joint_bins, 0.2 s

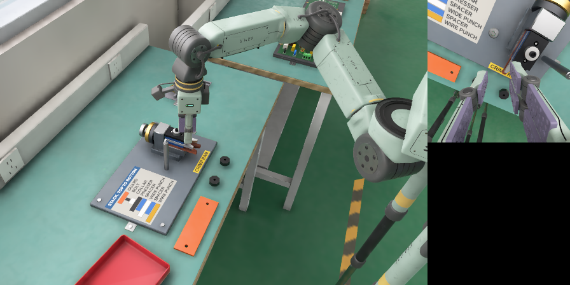R joints 46 110 -81 106 -68 92 29, 682 88 147, 0 1 -100, 55 -84 -1, 30. Torso joints 614. Base. Camera 344 685 806, 28 -64 -71, -89 -46 6

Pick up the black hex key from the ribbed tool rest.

133 131 126 119 130 129 142 64 128 128 128 128
